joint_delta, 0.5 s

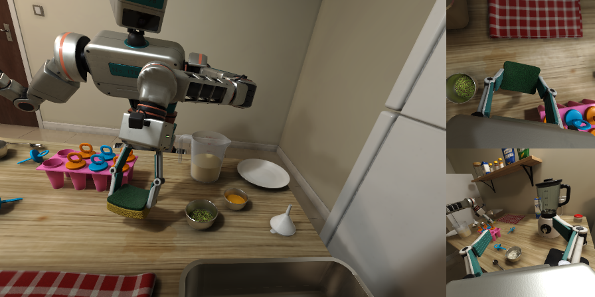R joints 9 43 68 126 -92 84 -51, 487 -494 289, 84 54 -7, 54 -84 3, 144. L joints 115 28 -84 79 102 -90 -118, 808 158 79, 39 -12 -91, -29 -96 1, 79. Torso joints 127. Camera 1195 281 404, -89 15 -43, 9 98 15

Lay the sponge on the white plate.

R499500500500500500500501 L547627505525561450501498
